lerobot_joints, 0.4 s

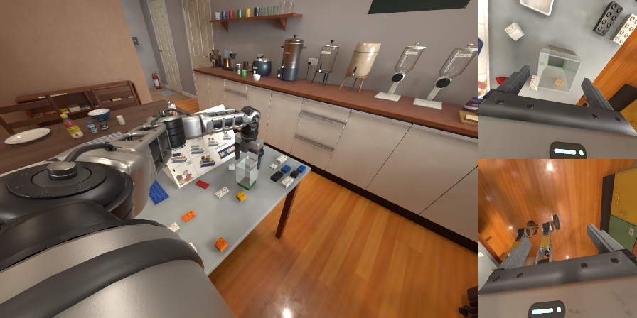R joints 103 79 -97 143 -84 91 -116, 271 -260 260, 0 0 -100, 0 -100 0, 110. L joints 69 54 -73 66 -101 84 20, 514 418 141, 0 0 -100, 17 -99 0, 102. Torso joints 473. Base. Head 45 38. Camera 101 61 579, 56 56 -61, 71 -71 0
{"right_j1.pos": 102.7, "right_j2.pos": 78.5, "right_j3.pos": -97.3, "right_j4.pos": 142.6, "right_j5.pos": -84.3, "right_j6.pos": 91.1, "right_j7.pos": -116.0, "right_grip.pos": 100, "left_j1.pos": 68.6, "left_j2.pos": 54.1, "left_j3.pos": -73.4, "left_j4.pos": 66.2, "left_j5.pos": -100.9, "left_j6.pos": 84.1, "left_j7.pos": 20.3, "left_grip.pos": 93, "t1.pos": 472.7, "forward.pos": 0.0, "left.pos": 0.0, "turn_left.pos": 0.0, "pan.pos": 45.0, "tilt.pos": 37.9}

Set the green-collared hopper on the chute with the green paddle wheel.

{"right_j1.pos": 102.7, "right_j2.pos": 78.5, "right_j3.pos": -97.3, "right_j4.pos": 142.7, "right_j5.pos": -84.3, "right_j6.pos": 91.1, "right_j7.pos": -115.9, "right_grip.pos": 100, "left_j1.pos": 65.2, "left_j2.pos": 52.6, "left_j3.pos": -73.9, "left_j4.pos": 63.5, "left_j5.pos": -101.4, "left_j6.pos": 79.7, "left_j7.pos": 19.5, "left_grip.pos": 93, "t1.pos": 472.8, "forward.pos": 0.0, "left.pos": 0.0, "turn_left.pos": 0.0, "pan.pos": 45.0, "tilt.pos": 37.9}
